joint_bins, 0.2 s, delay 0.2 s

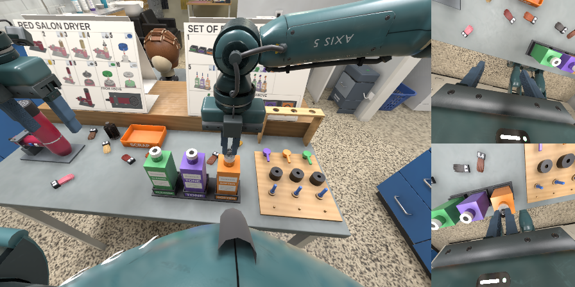R joints 116 16 -101 106 -67 80 -95, 365 -2 185, 0 -1 -100, 1 -100 1, 11. L joints 123 79 -95 119 -70 111 -133, 331 351 257, 1 0 -100, 6 -100 0, 76. Torso joints 344. Base. Head 5 46. Camera 109 7 465, 69 6 -72, 9 -100 0

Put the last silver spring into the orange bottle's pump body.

127 128 127 128 127 127 128 0 128 128 128 128 128 128 128 177 128 128 128 128 128 128
